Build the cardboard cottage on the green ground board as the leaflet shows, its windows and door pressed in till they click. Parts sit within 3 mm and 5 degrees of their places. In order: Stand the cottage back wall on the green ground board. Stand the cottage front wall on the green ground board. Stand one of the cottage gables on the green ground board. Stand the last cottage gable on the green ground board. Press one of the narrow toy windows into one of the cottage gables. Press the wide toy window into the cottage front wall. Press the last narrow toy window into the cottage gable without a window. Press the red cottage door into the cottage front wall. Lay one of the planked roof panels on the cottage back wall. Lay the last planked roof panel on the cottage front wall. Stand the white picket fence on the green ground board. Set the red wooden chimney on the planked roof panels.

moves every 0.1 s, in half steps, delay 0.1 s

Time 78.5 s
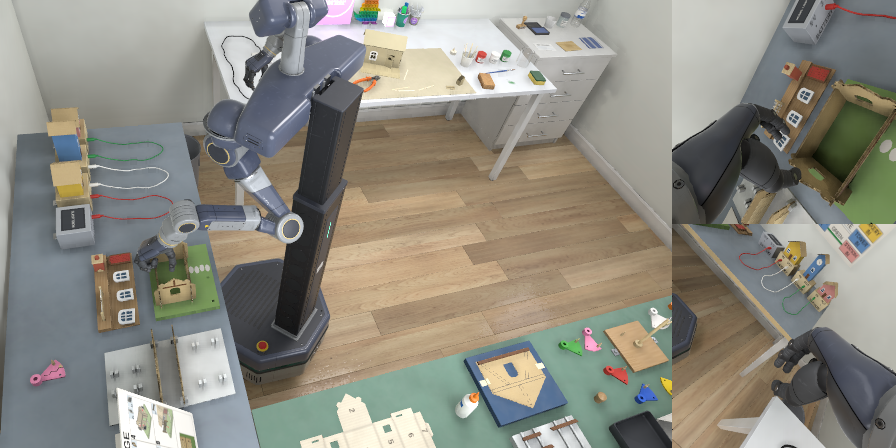C548 R469802694496600495419494442017t515531624i524563626m506563625r490540566l479540559e546747664 L421811468517597485598483499050t515486624i524421625m506421625r490460566l479461559e505783496

L485508502492464498500
L487508501492464498500
L487506501491464496500
L486506499491464496500
L486508499491464496500
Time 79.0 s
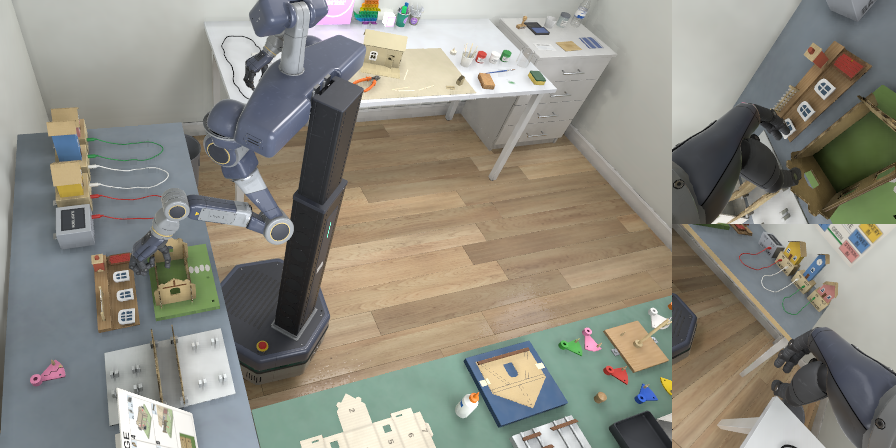C548 R469802694496600495419494442017t515531624i524563626m506563625r490540566l479540559e546747664 L417812469525595484592481533050t515486624i524421625m506421625r490460566l479461559e498788498

L486510499491464496500
L486510499491464496500
L483510498491464496500
L483510498492464493500
L485510497492464493500
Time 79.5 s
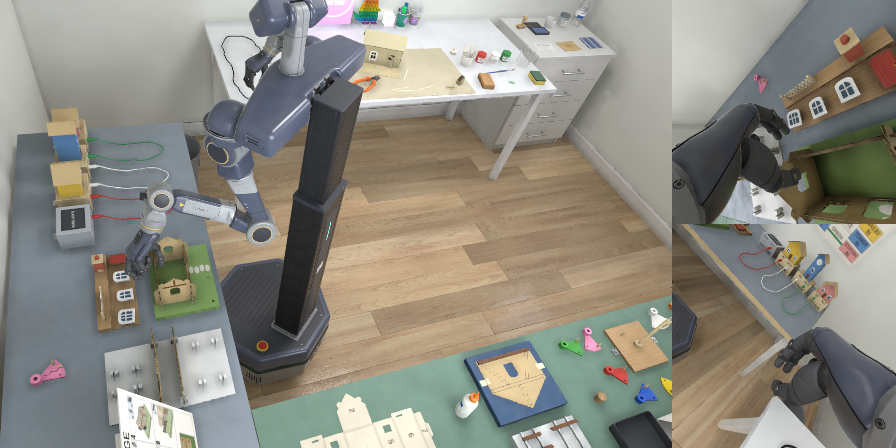C548 R469802694496600495419494442017t515531624i524563626m506563625r490540566l479540559e546747664 L413815469535593486575482564050t515486624i524421625m506421625r490460566l479461559e485793502

L484512495491464496500
L484512495491464496500
L484512495490464494500
L484512495490464494500
L482514496490464494500
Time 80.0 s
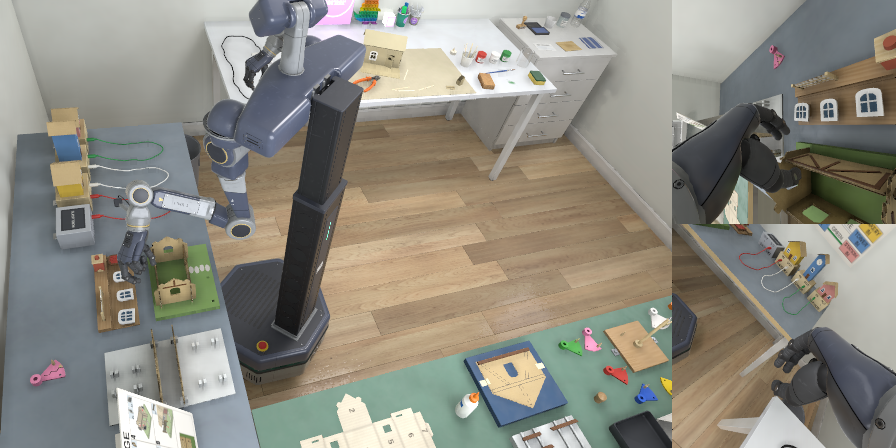C548 R469802694496600495419494442017t515531624i524563626m506563625r490540566l479540559e546747664 L409818469543590491547486587050t515486624i524421625m506421625r490460566l479461559e471796509

L481514495490464494500
L482514492492466493500
L482516492492466493500
L482516492489464493500
L481516490489464493500
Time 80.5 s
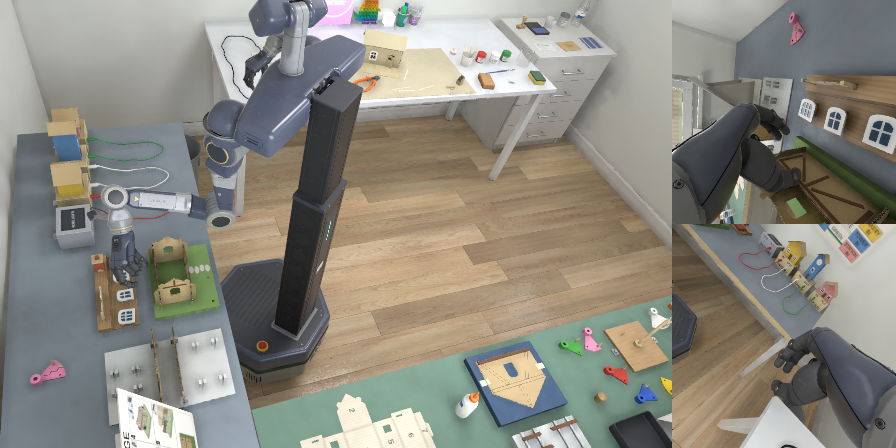C548 R469802694496600495419494442017t515531624i524563626m506563625r490540566l479540559e546747664 L404822468550587499515493599050t515486624i524421625m506421625r490460566l479461559e454795517

L479518491491464492500
L478520489491466492500
L478520489489466493500
L480520489490466494500
L480520489492466493500
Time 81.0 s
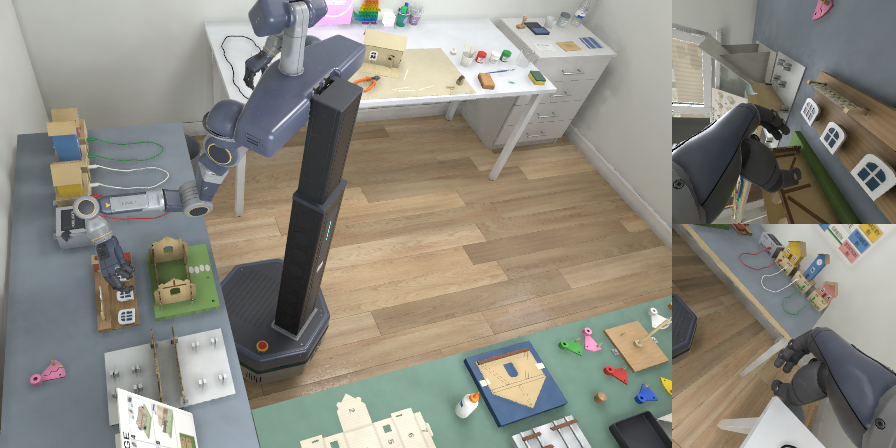C548 R469802694496600495419494442017t515531624i524563626m506563625r490540566l479540559e546747664 L398827466555583508481503598050t515486624i524421625m506421625r490460566l479461559e436790520

L481518488493470492500
L482518489493476492500
L485520490494478494500
L489530493495482496500
L492544493496486498500
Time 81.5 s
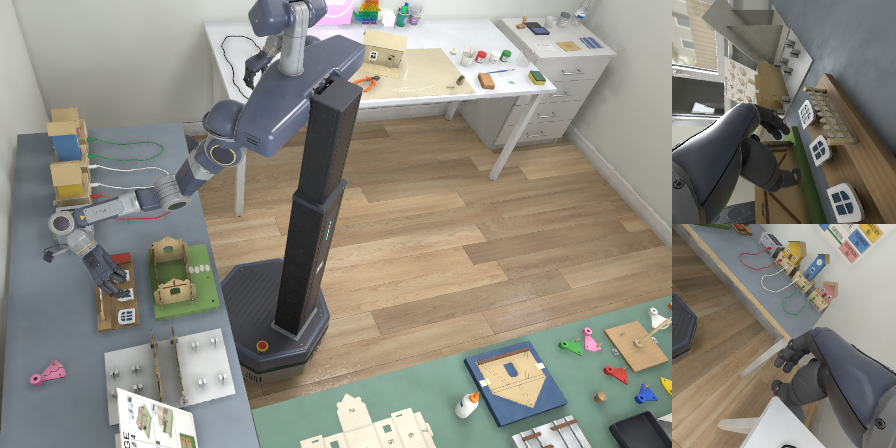C548 R469802694496600495419494442017t515531624i524563626m506563625r490540566l479540559e546747664 L393833464558580517459511591050t515486624i524421625m506421625r490460566l479461559e421782516

L495540496497492499500
hold
hold
L502500499
L502500499500500500500
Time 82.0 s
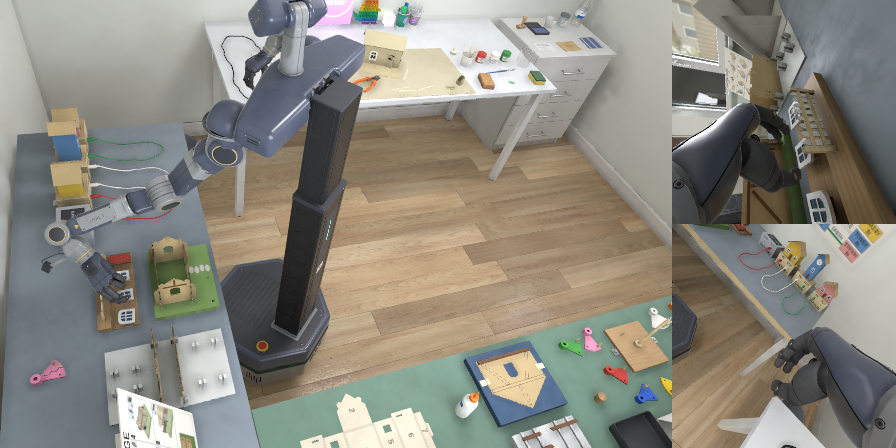C548 R469802694496600495419494442017t515531624i524563626m506563625r490540566l479540559e546747664 L392838464558580518456512589050t515486624i524421625m506421625r490460566l479461559e419781514

L500506500
L499516503500504500500
L500522504
L502522503
L502514499
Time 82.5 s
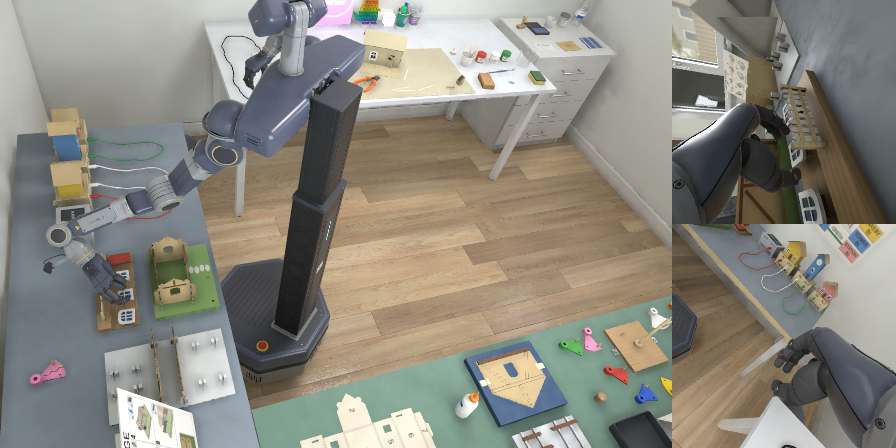C548 R469802694496600495419494442017t515531624i524563626m506563625r490540566l479540559e546747664 L392842465558580517458512590050t515486624i524421625m506421625r490460566l479461559e419781513

L501506497
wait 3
L502500499
L502502499500502500500
L503504498
hold
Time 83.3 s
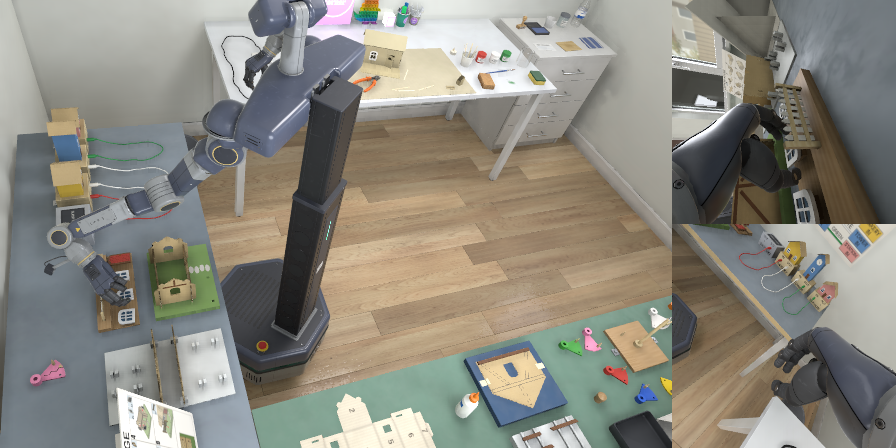C548 R469802694496600495419494442017t515531624i524563626m506563625r490540566l479540559e546747664 L392843465558580516458512590050t515486624i524421625m506421625r490460566l479461559e419781513

hold
Lt500495500i500504500m500504500
Lt500494500i500505500m500505500
Li500505500
Lt500496500i500505500m500505500
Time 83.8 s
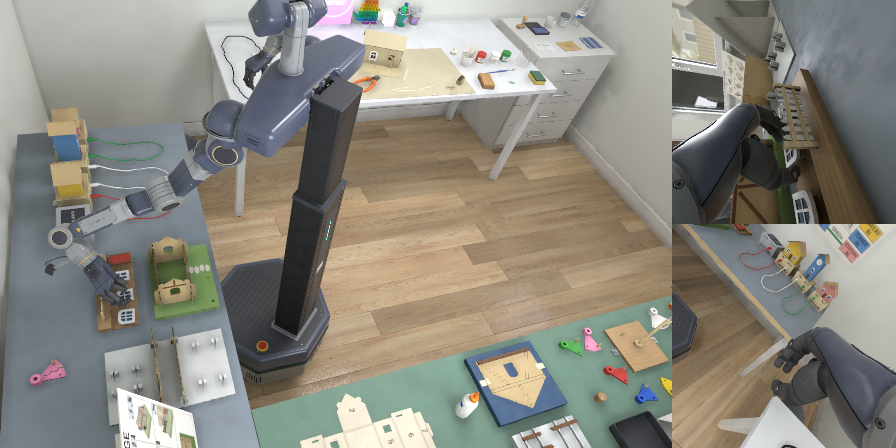C548 R469802694496600495419494442017t515531624i524563626m506563625r490540566l479540559e546747664 L392843465558580516458512590041t515481624i524425626m506425625r490460566l479461559e419781513

Lt500497500i500505500m500504500
Lt500497500i500505500m500504500
Lt500496500i500505500m500504500
Lt500501500i500501500m500504500
Lm500504500
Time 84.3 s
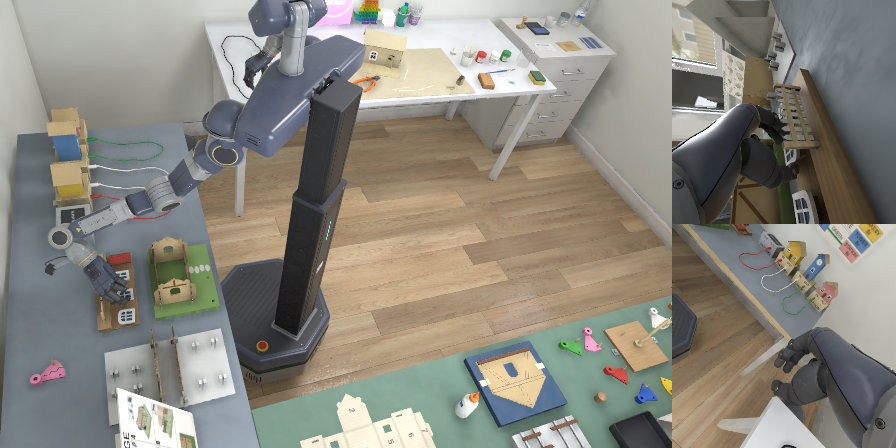C548 R469802694496600495419494442017t515531624i524563626m506563625r490540566l479540559e546747664 L392843465558580516458512590033t515479624i524430626m506432625r490460566l479461559e419781513

Lm500504500
Lm500504500
Lm500505500
Lm500505500
Lm500505500
